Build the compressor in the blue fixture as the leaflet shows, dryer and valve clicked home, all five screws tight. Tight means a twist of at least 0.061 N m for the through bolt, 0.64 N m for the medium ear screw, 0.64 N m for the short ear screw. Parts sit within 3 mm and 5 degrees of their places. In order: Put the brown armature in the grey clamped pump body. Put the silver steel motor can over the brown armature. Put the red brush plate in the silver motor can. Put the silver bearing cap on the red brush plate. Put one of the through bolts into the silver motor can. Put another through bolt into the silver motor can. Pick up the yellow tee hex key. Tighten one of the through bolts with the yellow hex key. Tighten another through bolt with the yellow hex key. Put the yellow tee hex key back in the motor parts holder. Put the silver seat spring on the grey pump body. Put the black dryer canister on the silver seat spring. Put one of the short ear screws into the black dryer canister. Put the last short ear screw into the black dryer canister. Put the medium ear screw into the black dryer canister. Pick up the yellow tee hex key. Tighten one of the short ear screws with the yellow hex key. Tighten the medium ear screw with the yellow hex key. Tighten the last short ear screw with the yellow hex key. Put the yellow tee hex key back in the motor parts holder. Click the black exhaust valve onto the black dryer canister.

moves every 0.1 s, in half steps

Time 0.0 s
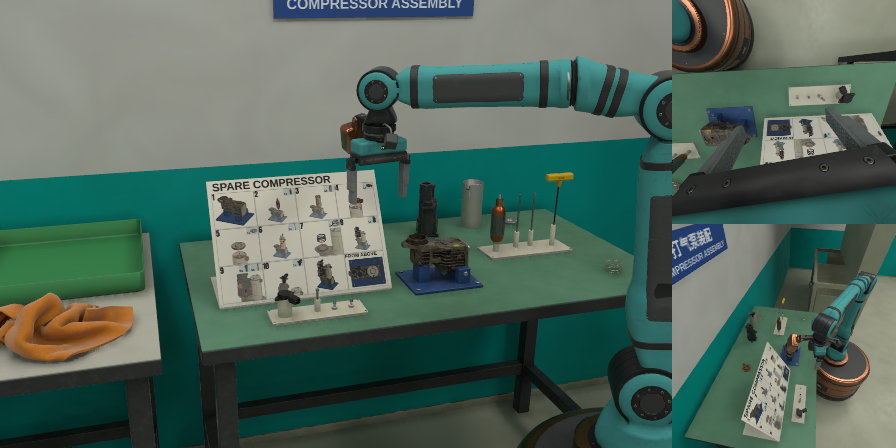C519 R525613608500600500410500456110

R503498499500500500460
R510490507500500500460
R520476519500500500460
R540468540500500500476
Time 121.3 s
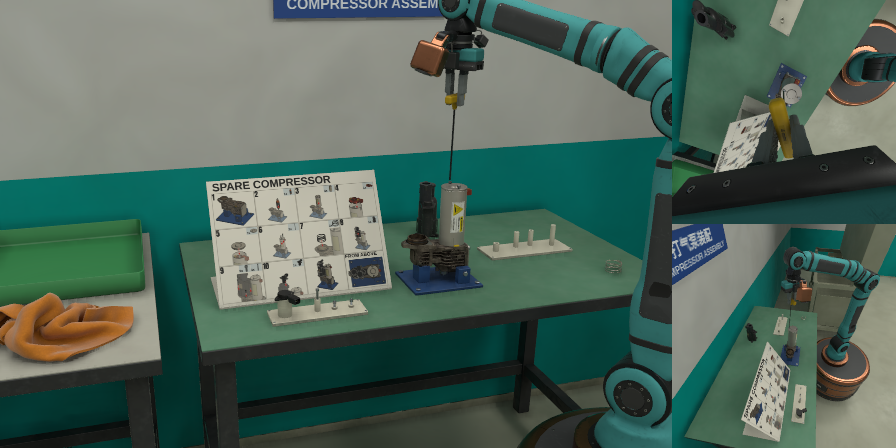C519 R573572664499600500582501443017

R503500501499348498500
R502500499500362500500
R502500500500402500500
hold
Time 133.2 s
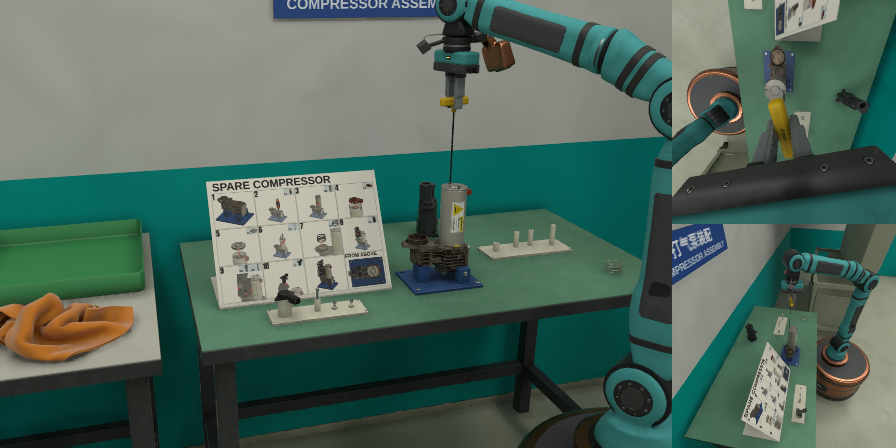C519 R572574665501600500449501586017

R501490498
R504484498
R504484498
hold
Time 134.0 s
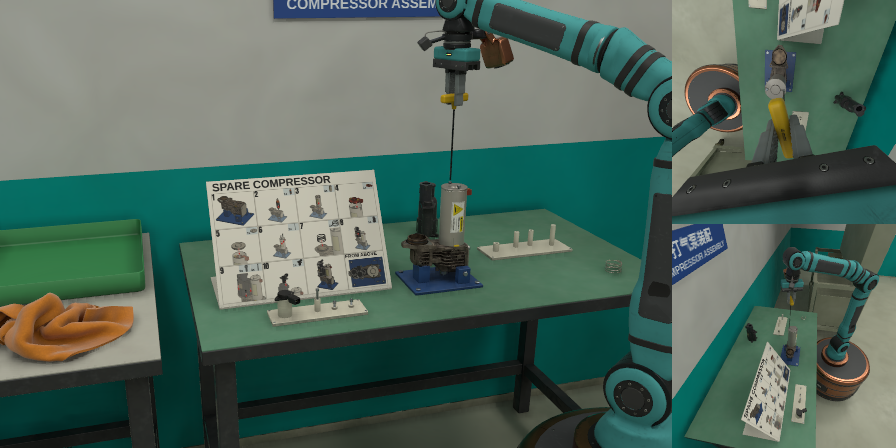C519 R572571665501600500444500583017

R503472495502470501500
R505476493500450500500
R503482492500428500500
R505486491500414500500
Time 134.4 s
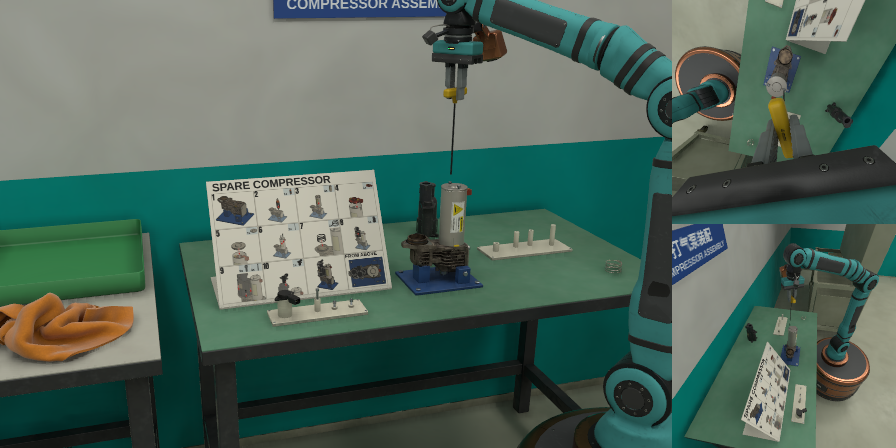C519 R573568664501600500424500565017

R504488490500404500500
R506488488500402500500
R505490488500400500500
R506492487501400502500
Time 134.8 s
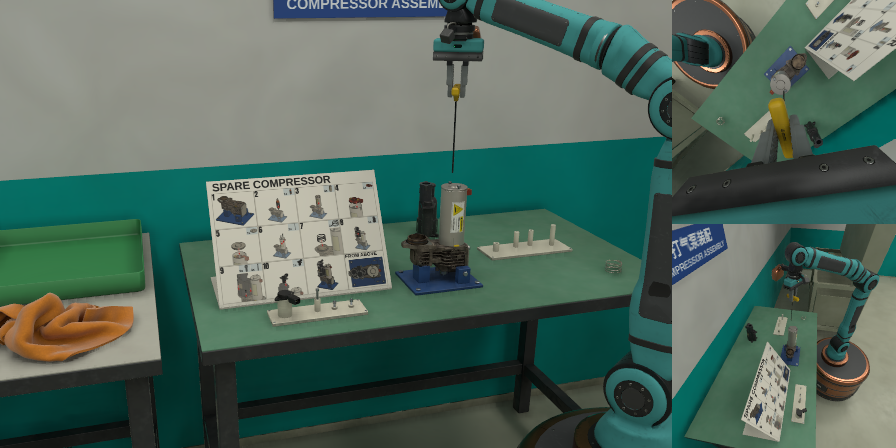C519 R573567663501600500402501518017

R505492488500398502500
R505492489500398502500
R504492490500398500500
R506494489500398500500
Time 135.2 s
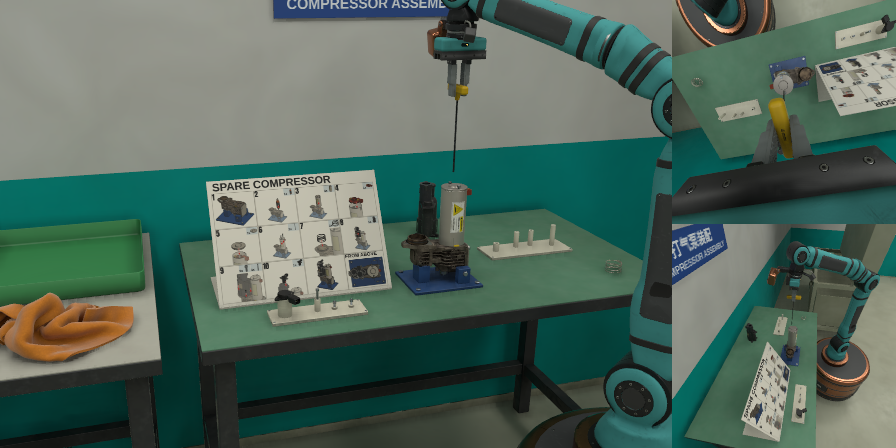C519 R573566661500600501404500471017

R505494489500400500500
R506496487501400503500
R505494489501400503500
R506496490502398501500
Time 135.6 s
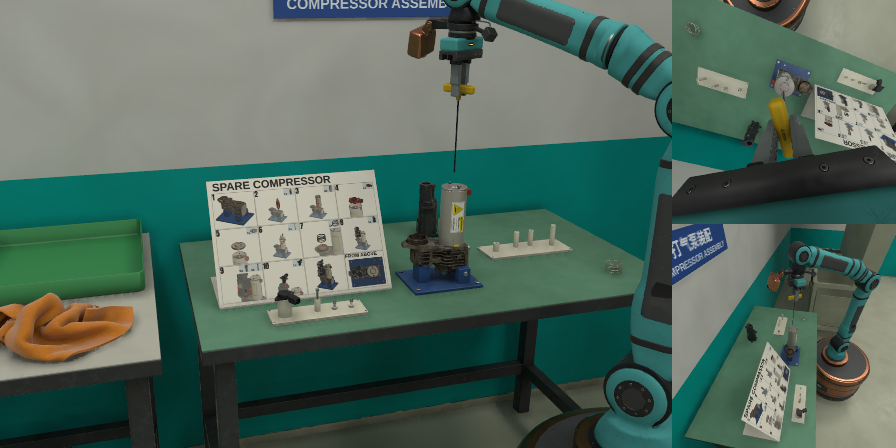C519 R574566660499600501433500426017

R506494489500398500500
R507496488500398500500
R505496488500398500500
R505496490500398500500
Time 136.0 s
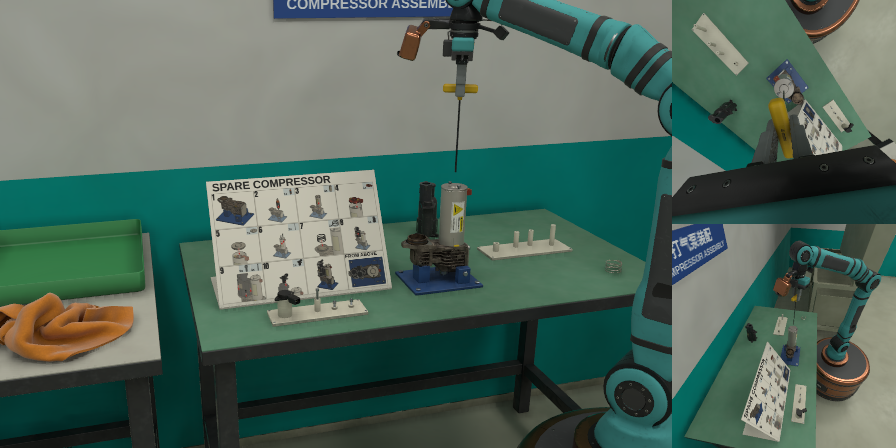C519 R575565658499600501488501401017

R506496489500398500500
R505498490498398500500
R505498488498400500500
R505498489500400500500
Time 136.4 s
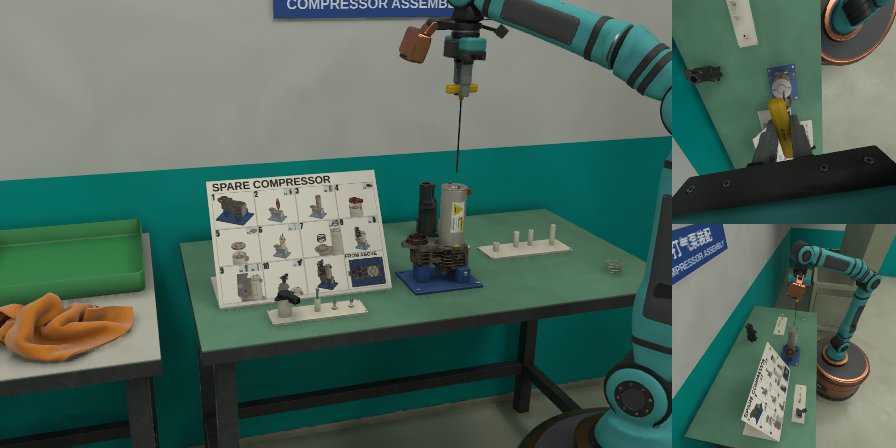C519 R575565657499600500541500409017

R504498489500400500500
R506498489500398500500
R505500489500398500500
R505500489500398500500
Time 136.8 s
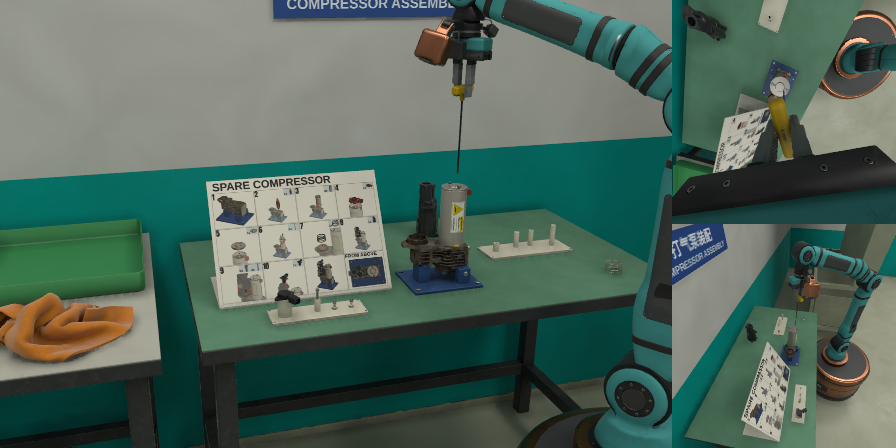C519 R575566655499600499582500443017

R506502488500398500500
R507502489500398500500
R506502489500400500500
R506504490500402500500
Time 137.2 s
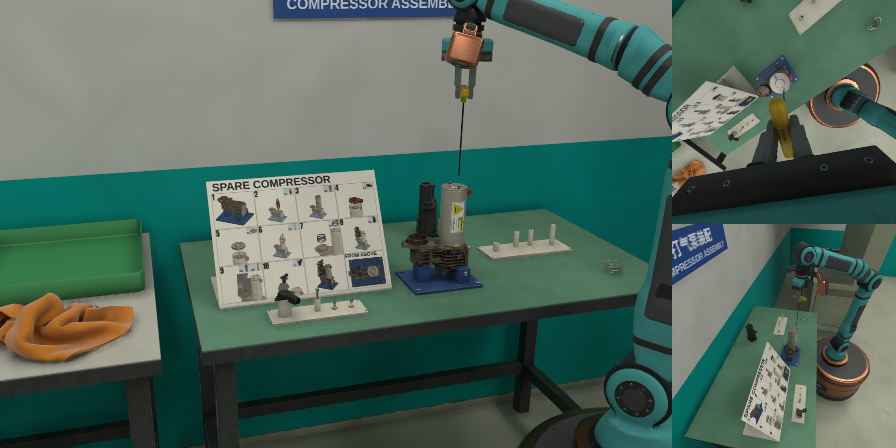C519 R576566654499600499600501494017

R505506489500414500500
R504510492500428500500
R503520494500452498500
R503526497
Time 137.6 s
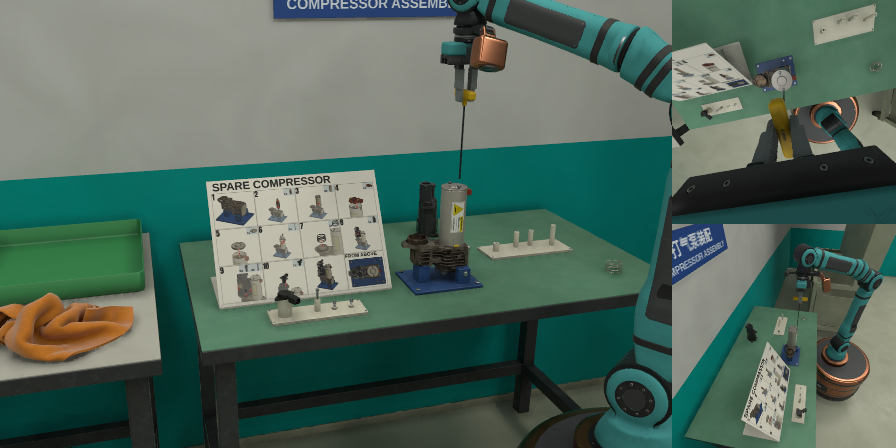C519 R576568653500600499595500531017

R503524497
hold
hold
hold
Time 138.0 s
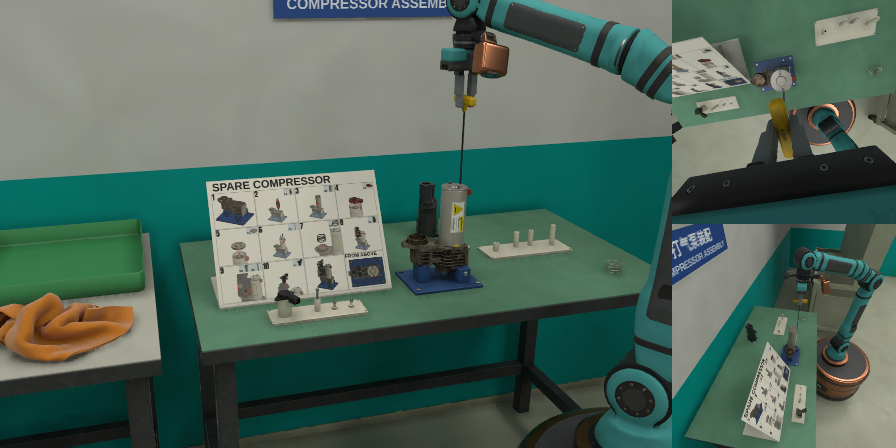C519 R576571652501600499594500533017

hold
R500498500
R498500499501498503500
hold
R498500499
R501498498500500500500
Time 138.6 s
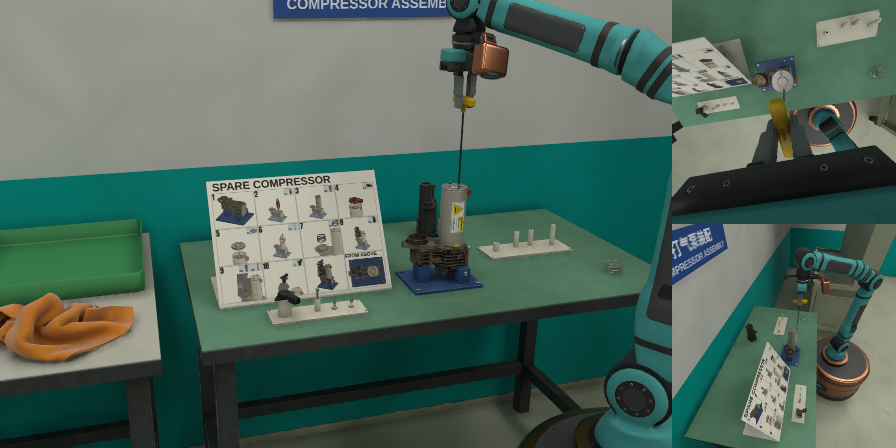C519 R576572653500600499594501534017

hold
hold
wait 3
R504498499
hold
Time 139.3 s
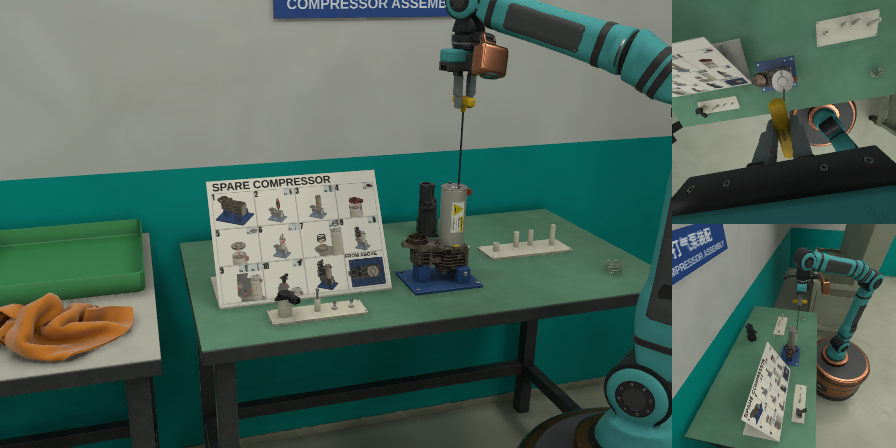C519 R576572653500600499594500534017

hold
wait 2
R501498496
R501502496
R501508496
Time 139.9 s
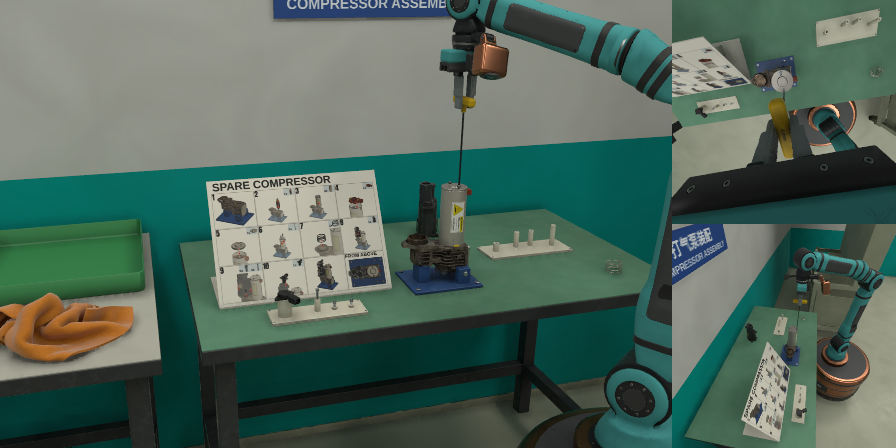C519 R576572652500600499594500534017

hold
hold
hold
R503500499
R504496501498506499500
